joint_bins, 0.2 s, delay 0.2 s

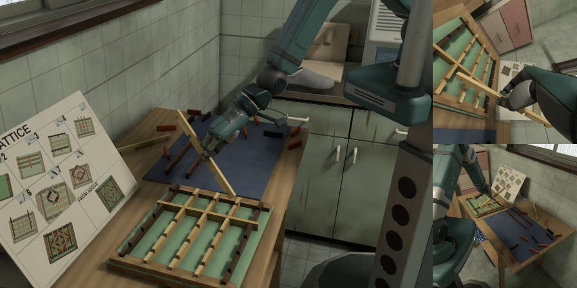R joints -88 45 104 -22 -32, 82 645 146, 32 31 -89, -39 90 17, 0, tips 15 38 124, 16 56 125, 7 45 63. Torso joints 694. Base. Camera -771 1072 662, 79 -41 -45, -46 -89 1

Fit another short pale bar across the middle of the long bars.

120 129 126 125 107 0 128 128 128 128 128 128 128 128 128 128 128 128 128
